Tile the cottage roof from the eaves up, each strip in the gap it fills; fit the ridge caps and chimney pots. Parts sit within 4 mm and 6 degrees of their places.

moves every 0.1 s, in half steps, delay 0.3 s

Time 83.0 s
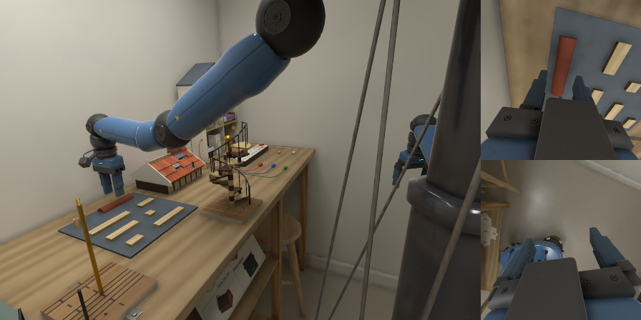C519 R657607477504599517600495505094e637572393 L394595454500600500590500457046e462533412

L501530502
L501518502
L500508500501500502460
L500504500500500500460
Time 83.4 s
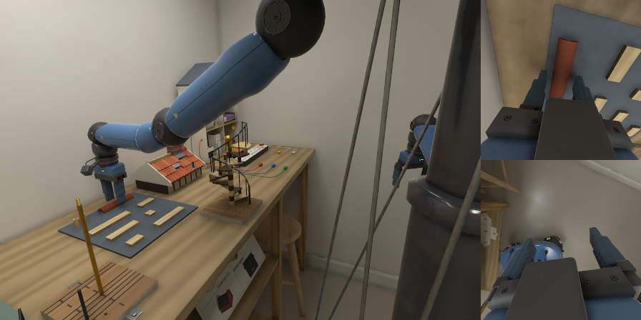C519 R657607477504599517600495505094e637572393 L394602454501600500591499458046e461532413

L500504500500500500460
L500500500500500500460
L502500499500500500471
hold
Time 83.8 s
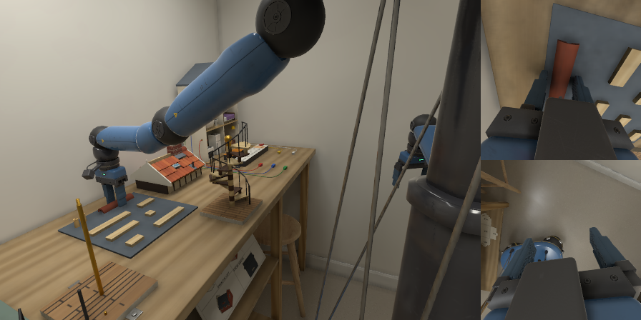C519 R658607477504599517600495505094e637572393 L394604454500600500591499458036e461531413

hold
hold
hold
L500478500
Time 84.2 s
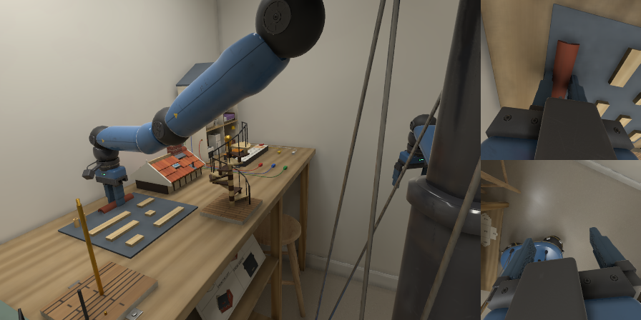C519 R657607477504599517600495505094e637572393 L394604454500600500591500458029e461531413

L500452500
L500426500
L503412500500500500500
L509406513501502502500
L519410528
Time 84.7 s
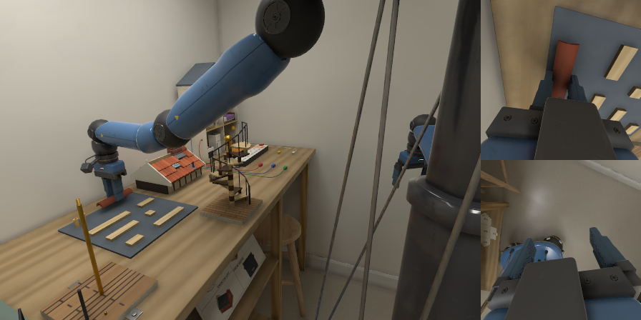C519 R657607477504599517600495505094e637572393 L394597454500600500591500458029e462533413

L532424546
L541436560500502500500
L549448569
L553456573
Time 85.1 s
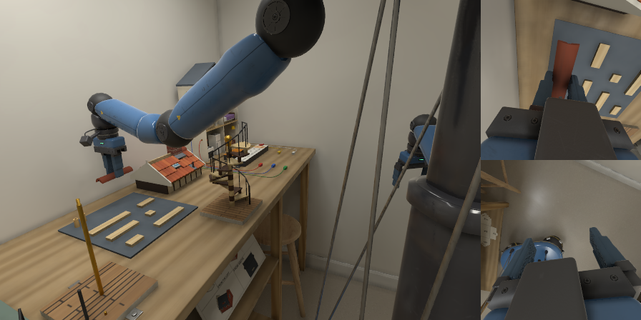C519 R657607477504599517600495505094e637572393 L397577459499600501590501457029e463533414

L556470576
L557484578
L557498578499502498500
L553510573
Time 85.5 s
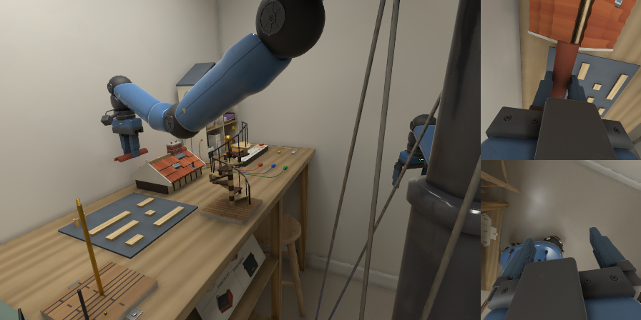C519 R657607477504599517600495505094e637572393 L408566474499600501590501456029e467529423

L541520557
L527524537
L513516518502500499500
hold
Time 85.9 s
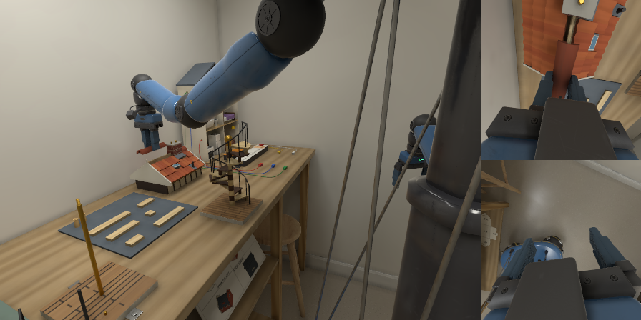C519 R658607477504599517600495505094e637572393 L420567491499600499589500455029e472525432

hold
hold
hold
hold
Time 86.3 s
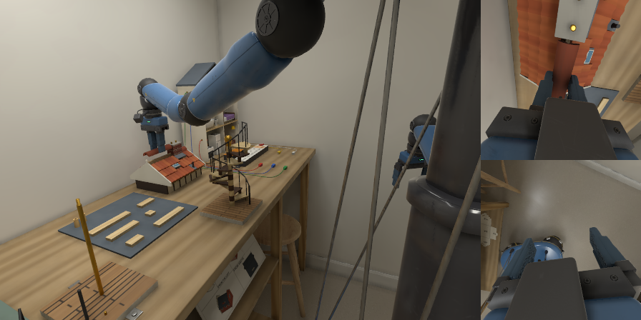C519 R657607477504599517600495505094e637572393 L422570495500600500590500455029e474524435

L500512503
L501522504500502500500
L502520506
L502514506
L503514503
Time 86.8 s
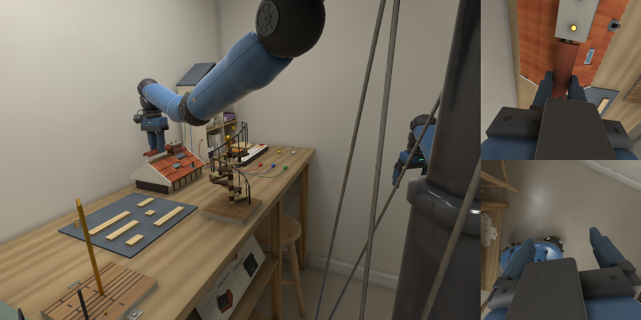C519 R658607477504599517600495505094e637572393 L422571495500600500590500455029e474523435

L501516502
L502518499
L499514498
L499508498
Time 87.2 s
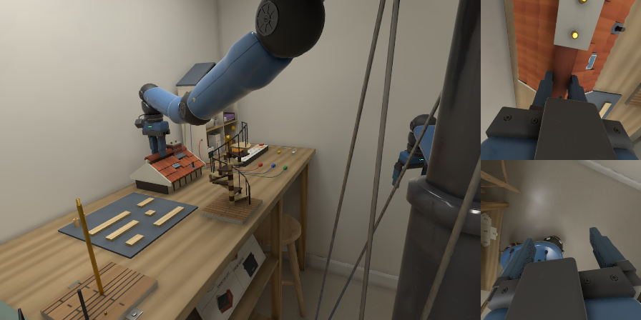C519 R657607477504599517600495505094e637572393 L423575496500600500589500455029e474523435

hold
hold
L500500500500500500510
L500500500500500500507
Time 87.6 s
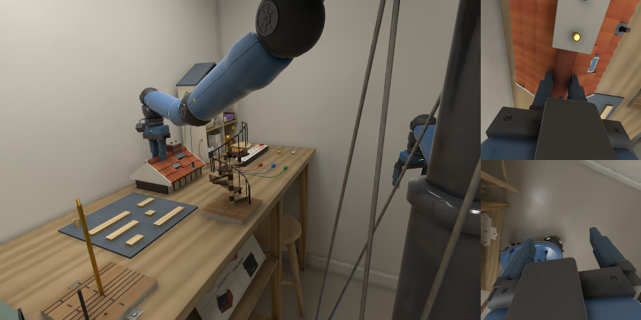C519 R658607477504599517600495505094e637572393 L423578496500600500589500455029e474524435

hold
hold
hold
hold
hold
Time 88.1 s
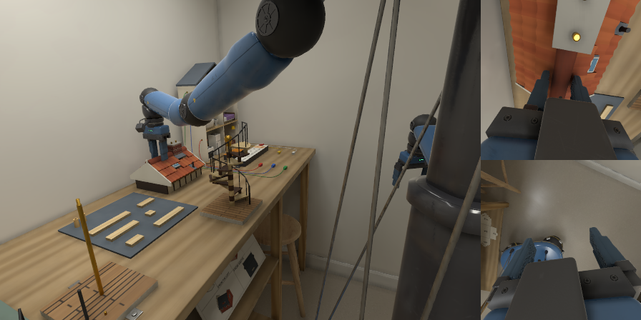C519 R657607477504599517600495505094e637572393 L423578496500600500589500455039e474524435

hold
L500476500
L498454494500498500500
L484448472504494502500
L468456445510490502500
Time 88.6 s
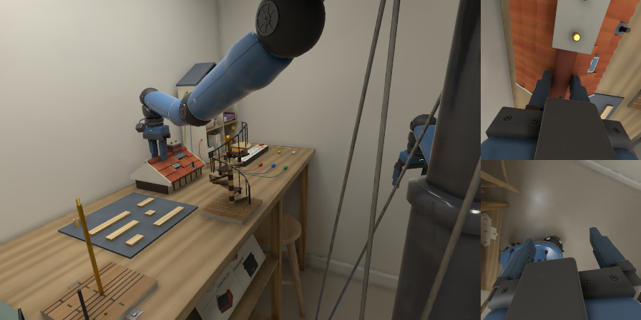C519 R657607477504599517600495505094e637572393 L423578496500600500589500455036e474524435

L456474427511488501500
L449488417510486502500
L447498414510484502500
L448506416510484499500
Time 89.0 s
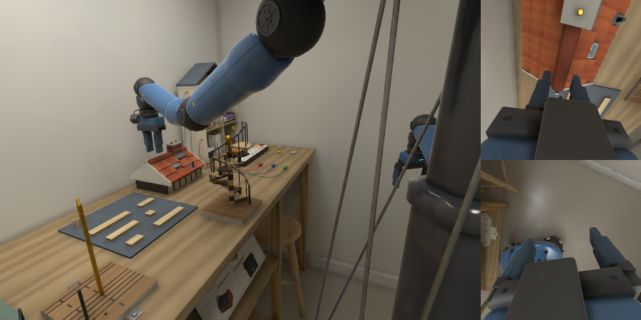C519 R658607477504599517600495505094e637572393 L419568490499600504591503459036e473528431

L451512416510482499500
L451516416510482499500
L451520416509482498500
L449524417507482499500
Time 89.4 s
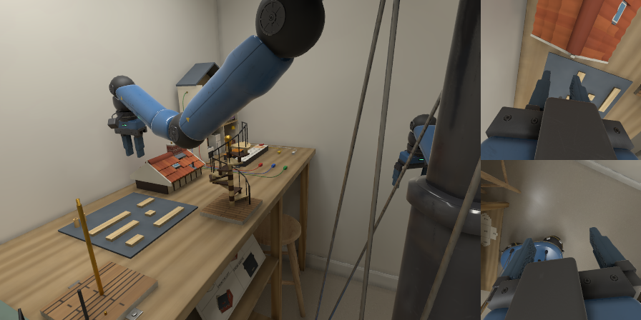C519 R657607477504599517600495505094e637572393 L408567471497599512595506470036e469536418

L450530419506482498500
L453534419507482496500
L455538420506482495500
L455540420505484496500
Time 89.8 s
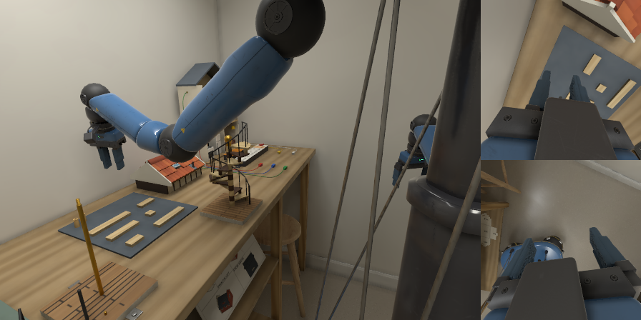C519 R658607477504599517600495505094e637572393 L397572452496598518598507484036e466541406

L456542425505486496500
L461546431503486495500
L468542445502490496500
L480534465500494497500
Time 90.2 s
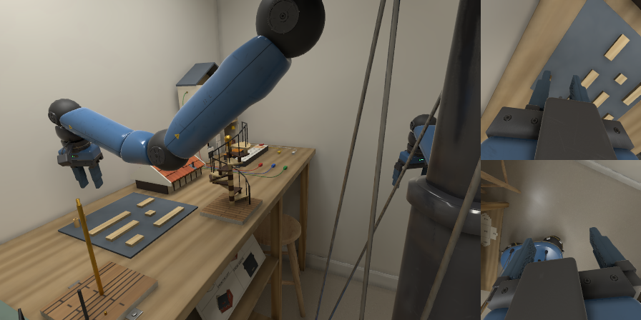C519 R658607477504599517600495505094e637572393 L387580434496597522600504498036e462542395

L490520482
L498506494500498500500
hold
hold
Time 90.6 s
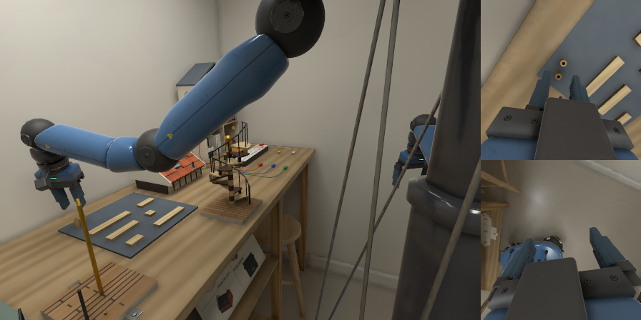C519 R657607477504599517600495505094e637572393 L380590422499597524600500506036e458540389

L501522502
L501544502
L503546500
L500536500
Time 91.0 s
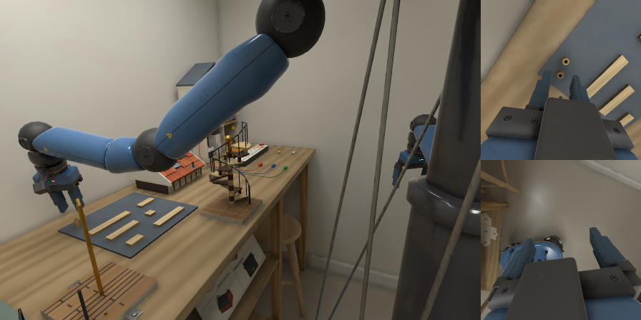C519 R658607477504599517600495505094e637572393 L379590421498597524600500506036e458540389

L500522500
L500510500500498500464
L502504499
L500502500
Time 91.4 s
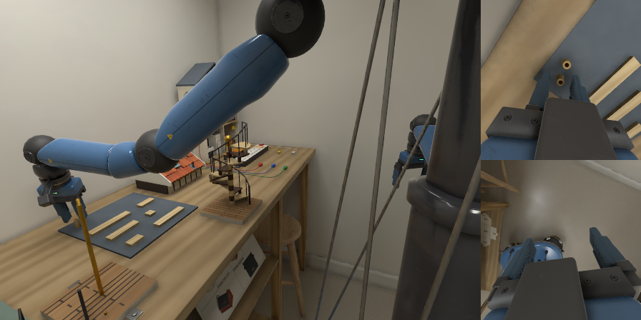C519 R657607477504599517600495505094e637572393 L380600421499597524600500506036e458540389

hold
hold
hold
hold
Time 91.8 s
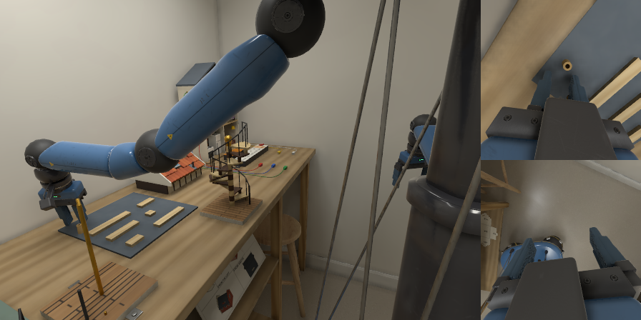C519 R658607477504599517600495505094e637572393 L380601421498597524600500507025e458540389

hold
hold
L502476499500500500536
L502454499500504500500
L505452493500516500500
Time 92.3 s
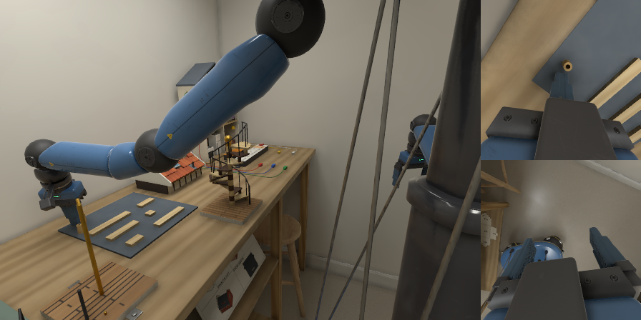C519 R657607477504599517600495505094e637572393 L380601421498597524600500507000e458540389

L509460489500528500500
L514470485500534500500
L517480480500536500500
L519486476500536500500
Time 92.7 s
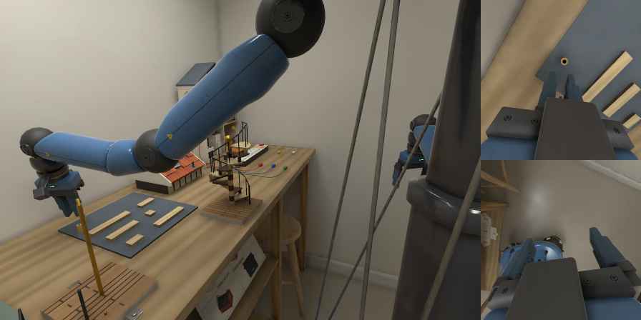C519 R658607477504599517600495505094e637572393 L380593420500597524600500499026e458540389

L520492474500536500500
L520502477500534500500
L519512479500530500500
L512510487499518498500
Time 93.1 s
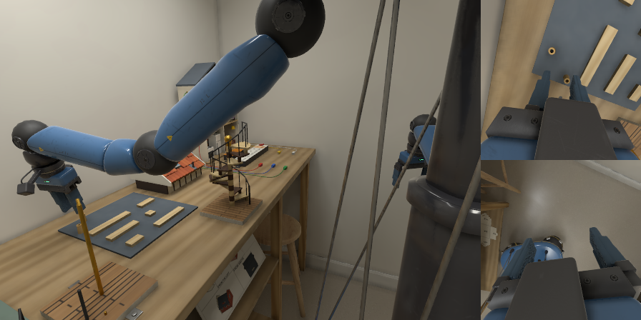C519 R657607477504599517600495505094e637572393 L384589416506597523596501472036e458541387

hold
L498500501500500500500
hold
L500504500
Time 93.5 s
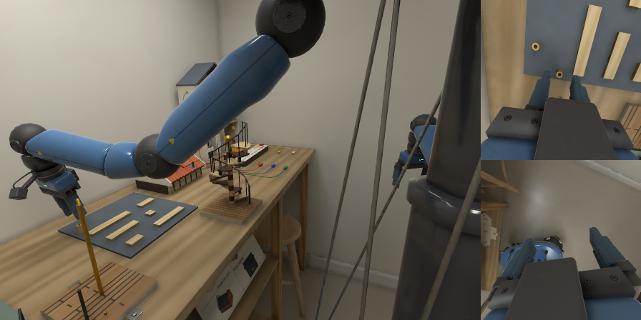C519 R657607477504599517600495505094e637572393 L387590412511597521589500455036e459542385

L500522500
L500542500502498499500
L501546502
L500538500
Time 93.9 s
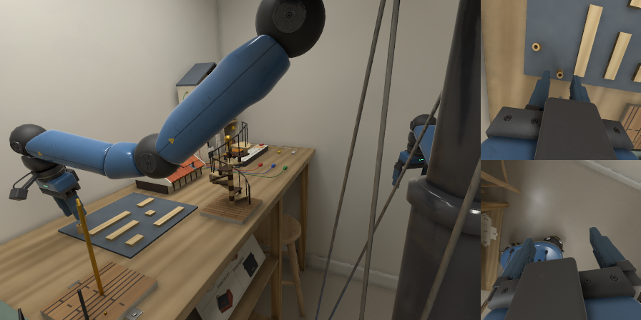C519 R658607477504599517600495505094e637572393 L387591412510597521589500455036e459542385

L500522500
L500510500500500500464
L500504500
L500502500
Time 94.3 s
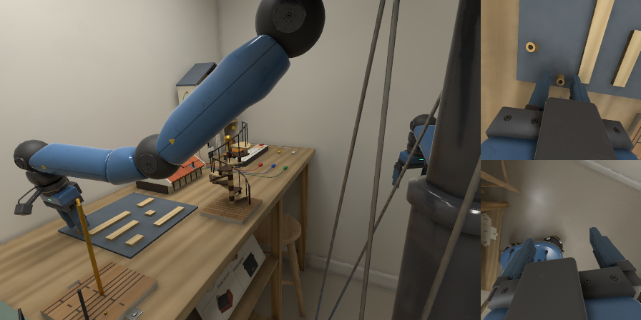C519 R657607477504599517600495505094e637572393 L387601412511597522590500456036e459543385

hold
hold
hold
hold
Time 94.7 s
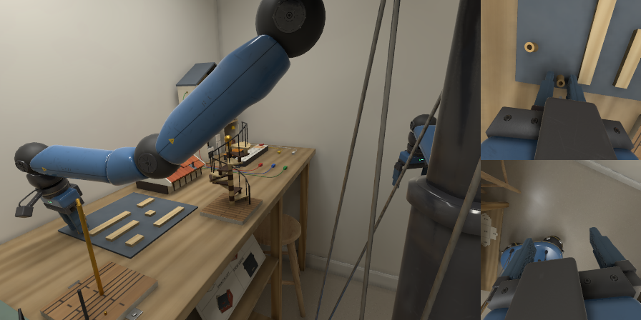C519 R658607477504599517600495505094e637572393 L387602412511597522590500456018e459542385

hold
L500474500
L502448506
L516440537500500503500
L531444569
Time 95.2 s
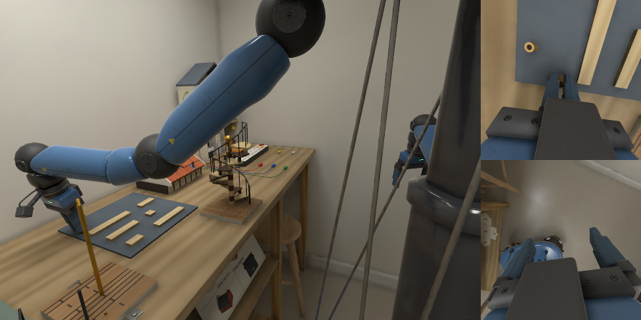C519 R657607477504599517600495505094e637572393 L387601412511597522590500456012e459542385

L541454587501500502500
L543460592503500503500
L542462594
L542464594503500500500
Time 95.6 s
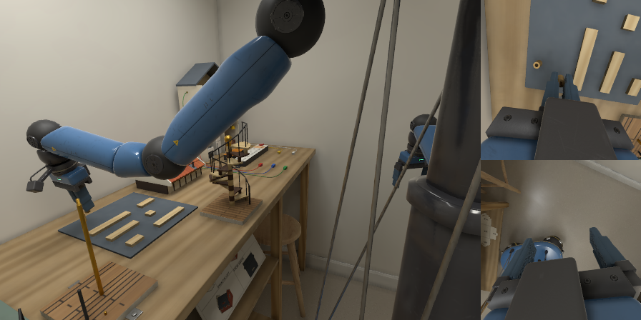C519 R658607477504599517600495505094e637572393 L392588423509597522590502456012e462544389

L540464595
L542464594503500500500
L543464595
L543466595
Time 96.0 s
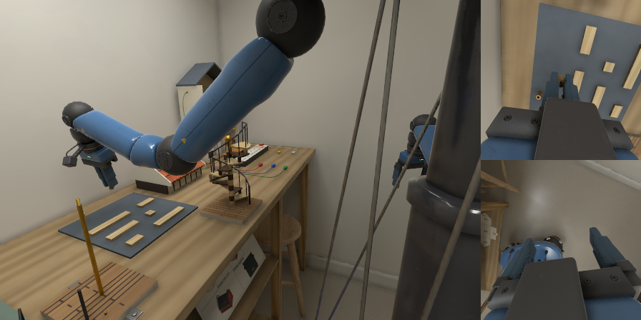C519 R657607477504599517600495505094e637572393 L401580444508597524590504456012e466546398

L543466595
L543466595502500499500
L543466592
L543466592500502497500
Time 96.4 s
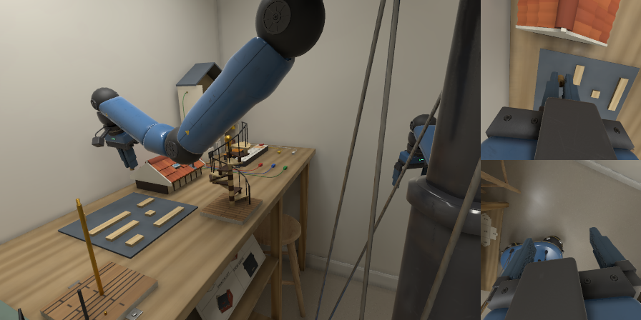C519 R657607477504599517600495505094e637572393 L410572466507597524590504456012e469543409

L544468594
L543468595499500498500
L543470595499498498500
L542474591499500498500
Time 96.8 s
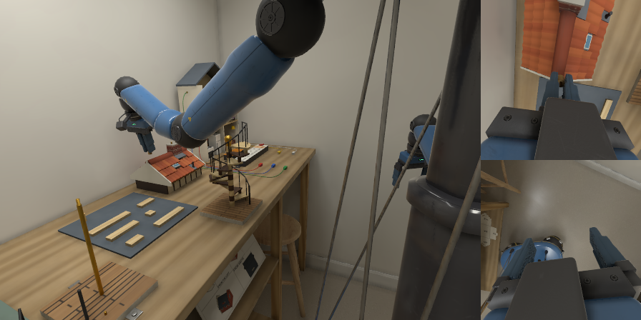C519 R657607477504599517600495505094e637572393 L420565487509597524589503455012e471536421

L535484573499500498500
L526492554
L515498529502500499500
hold
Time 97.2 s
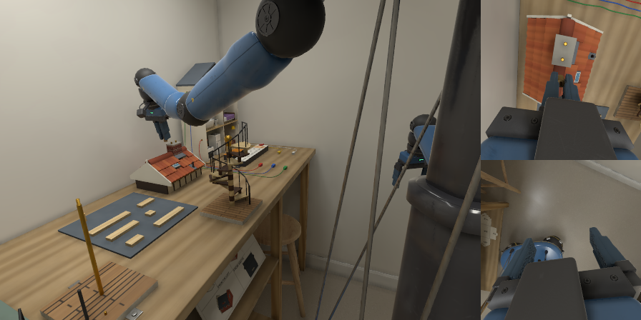C519 R658607477504599517600495505094e637572393 L429559508510597522589501455012e473523434

hold
hold
hold
hold
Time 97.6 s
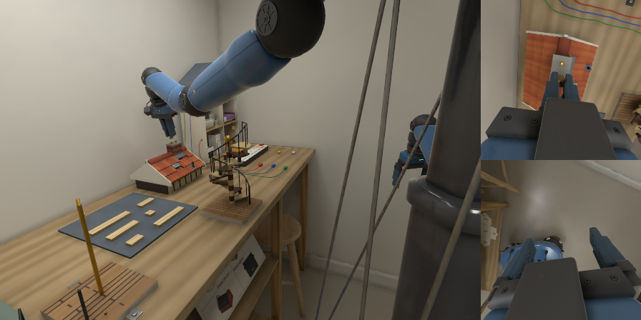C519 R658607477504599517600495505094e637572393 L432559513511597523590500455012e474518439

L498510501
L498520501497500500500
L500520500
L500516500
L500514500
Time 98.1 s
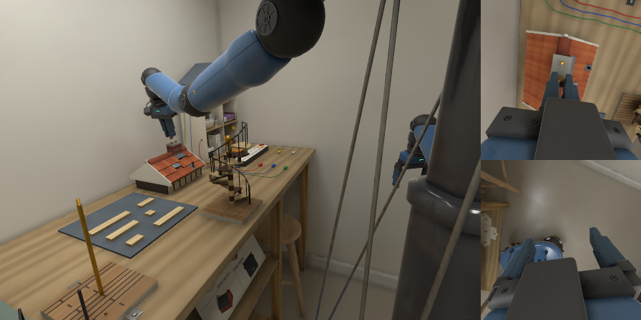C519 R658607477504599517600495505094e637572393 L432560513511597523590500455012e474518438

L500512500
L500506500
hold
hold
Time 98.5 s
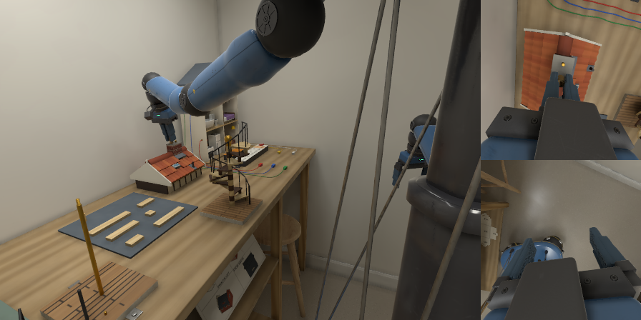C519 R658607477504599517600495505094e637572393 L431564513511597522590500455012e474518439

L500502500500500500510
L500502500500500500508
hold
hold
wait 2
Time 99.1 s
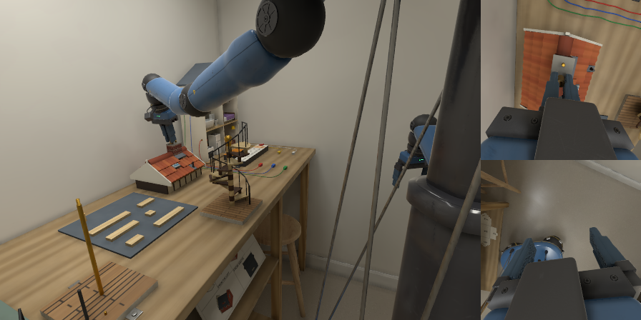C519 R658607477504599517600495505094e637572393 L431564513511597522590500455015e474518438

hold
hold
hold
L500474500
L498452494500498500516
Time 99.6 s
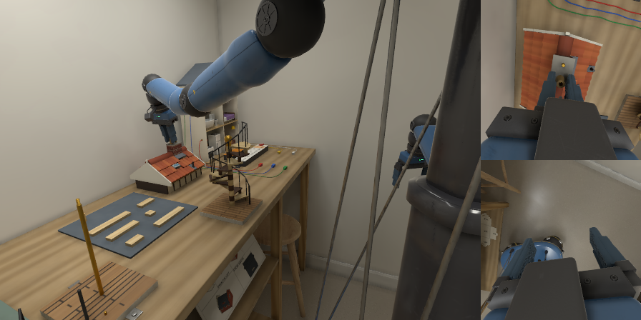C519 R658607477504599517600495505094e637572393 L431565513511597522590500455020e474518438

L481454469503494500500
L463468439503492497500
L452486420503490497500
L447502414504488499500
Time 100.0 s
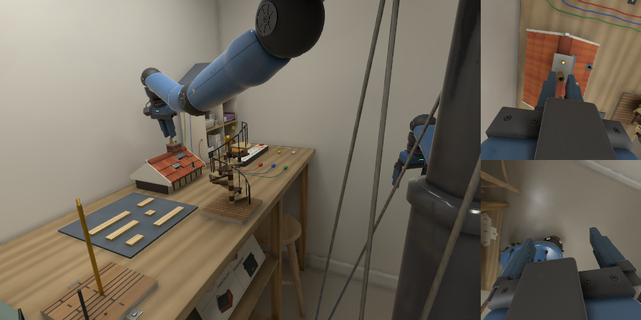C519 R658607477504599517600495505094e637572393 L431558512511597522590500456021e474517439

L447512414506486498500
L448516413505484496500
L449520414506484498500
L449524417506484498500
